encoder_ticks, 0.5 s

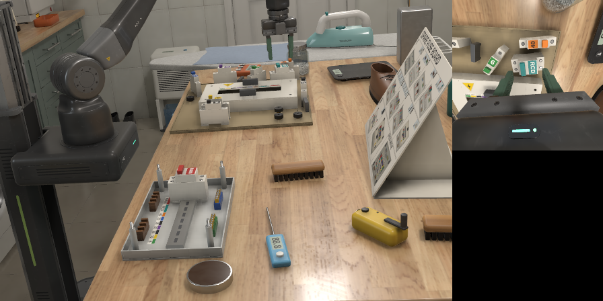R joints -43 60 41 0 79 -55, 611 428 974, 0 0 -100, 99 15 0, 57. Torso joints 481. Base. Camera 652 -1546 1460, -12 92 -38, 99 9 -10
1557,2734,2512,2049,2947,1419,57,481,0,0,2048

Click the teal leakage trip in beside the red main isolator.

1557,2736,2513,2051,2941,1419,57,481,0,0,2048
